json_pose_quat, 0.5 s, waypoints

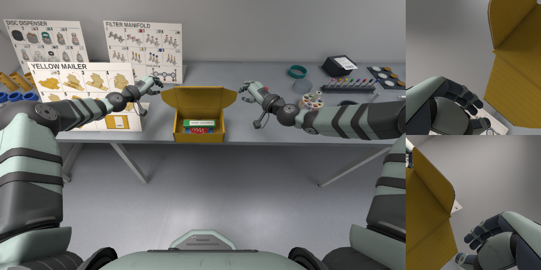R 640 -157 1004, 60 36 -72, 62 37 70, 16, tips 13 25 105, 18 54 105, 3 54 105, -10 54 102. L 716 188 969, 55 -37 -75, -62 42 -67, 14, tips 12 -26 105, 18 -52 105, 4 -53 105, -11 -52 102. Base. Head 0 55. Camera 128 0 1465, 57 0 -82, 0 -100 0
{"right": {"position": [0.640, -0.157, 1.004], "rotation": [0.184, 0.458, 0.806, 0.327], "gripper": 0.016, "thumb": [0.013, 0.025, 0.105], "index": [0.018, 0.054, 0.105], "middle": [0.003, 0.054, 0.105], "ring": [-0.010, 0.054, 0.102]}, "left": {"position": [0.716, 0.188, 0.969], "rotation": [0.169, -0.438, 0.825, -0.314], "gripper": 0.014, "thumb": [0.012, -0.026, 0.105], "index": [0.018, -0.052, 0.105], "middle": [0.004, -0.053, 0.105], "ring": [-0.011, -0.052, 0.102]}, "base": [0.000, 0.000, 0.000], "head": [0.000, 0.960]}

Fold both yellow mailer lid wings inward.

{"right": {"position": [0.711, -0.171, 0.972], "rotation": [0.172, 0.452, 0.817, 0.313], "gripper": 0.012, "thumb": [0.013, 0.027, 0.105], "index": [0.018, 0.053, 0.105], "middle": [0.003, 0.052, 0.105], "ring": [-0.010, 0.053, 0.102]}, "left": {"position": [0.717, 0.188, 0.969], "index": [0.018, -0.053, 0.105], "middle": [0.003, -0.052, 0.105]}, "head": [0.000, 0.958]}
